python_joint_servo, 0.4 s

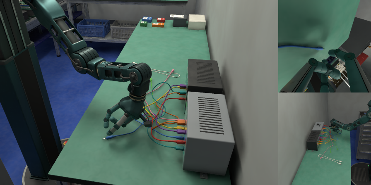R joints 25 39 63 -5 -105 122, 437 -277 892, -61 -38 -69, -59 -36 72, 32, tips 0 30 106, 19 11 152, -19 11 153. Torso joints 690. Base. Camera 660 -893 1488, -15 82 -56, 98 18 -1
arm.servo_j([0.440, 0.679, 1.106, -0.095, -1.840, 2.127])
arm.gripper.move(0.032)
arm.move_thumb(0.000, 0.030, 0.106)
arm.move_index(0.019, 0.011, 0.152)
arm.move_middle(-0.019, 0.011, 0.153)
torso.move(0.690)
base.move(0.000, 0.000, 0.000)

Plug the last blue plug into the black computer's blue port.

arm.servo_j([0.448, 0.735, 0.899, -0.082, -1.695, 2.213])
arm.move_thumb(0.000, 0.029, 0.106)
